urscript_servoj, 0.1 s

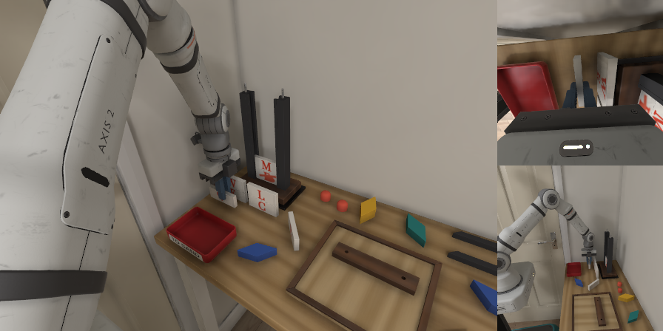R joints -25 47 98 1 36 -60, 569 240 49, 0 0 -100, 99 -10 0, 11. Torso joints 536. Base. Camera 113 -180 526, 68 49 -54, 54 -84 -8
servoj([-0.4381, 0.8168, 1.7055, 0.0088, 0.6211, -1.0387])
rq_move(229)
set_torso([0.536])
set_base([0.000, 0.000, 0.0000])

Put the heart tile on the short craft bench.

servoj([-0.4382, 0.8389, 1.7060, 0.0102, 0.5962, -1.0405])
rq_move(234)
